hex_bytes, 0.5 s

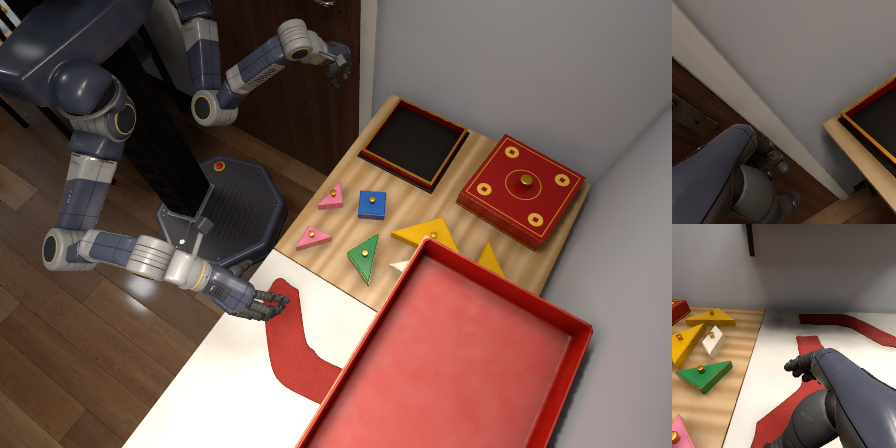R -182 876 293, 42 82 39, 68 0 -73, 96, tips 15 -12 123, 21 106 124, 4 106 125, -13 107 122, -28 104 102. L -20 901 874, 9 100 -4, -58 2 -81, 13, tips 15 -27 124, 15 -66 125, 6 -44 74, -10 -40 66, -21 -39 60. Base. Camera 1806, -3 90 44, 100 4 0

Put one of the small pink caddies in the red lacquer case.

800800800800800800000800800800800800800800800800800800800800800800CAFBC158D839C358F2DCE800800800800800800800800800800800800800800800800800800
